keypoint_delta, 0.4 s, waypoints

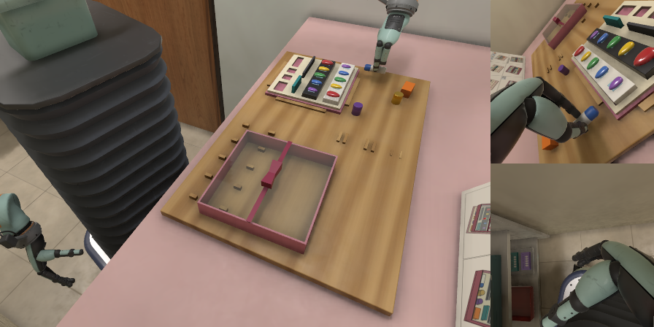R -427 704 312, 88 47 -3, -44 80 -41, 81, tips 13 -10 103, 18 89 104, 3 90 105. L 309 401 679, 0 100 1, 39 -1 92, 3, tips 13 -27 104, 13 -48 105, 6 -37 56. Base. Camera 1255, -2 74 67, 100 2 0

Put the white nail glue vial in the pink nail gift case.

R500500500500500500500500500t500500500i500500500m500500500 L498484501498501495502501503t501493498i501506498m500500500 B500500500
